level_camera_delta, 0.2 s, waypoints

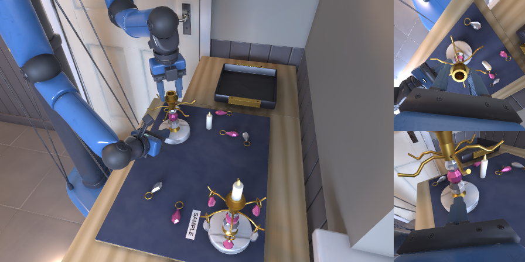R -107 616 606, 46 43 78, 86 -1 -51, 0. L -84 487 650, 1 100 0, 94 -1 35, 44. Base. Camera 668, 0 71 71, 100 0 0

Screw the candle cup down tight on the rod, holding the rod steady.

R500503500498500502500 L501501499500490500460 B500500500
